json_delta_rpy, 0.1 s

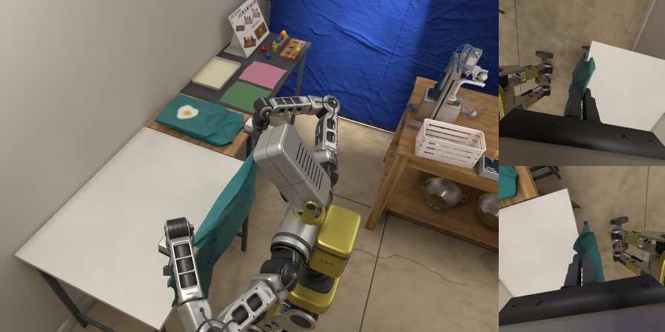R 351 -298 327, 8 0 -100, -100 0 -8, 4. L 349 298 327, 8 0 -100, 100 0 8, 5. Base. Camera -45 737 1385, 26 -63 -73, -91 -42 4

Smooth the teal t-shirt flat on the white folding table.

{"right": {"position": {"x": -0.4, "y": 0.3, "z": -3.4}, "grip": 0.00}, "left": {"position": {"x": -0.3, "y": -0.2, "z": -2.7}, "grip": 0.00}}
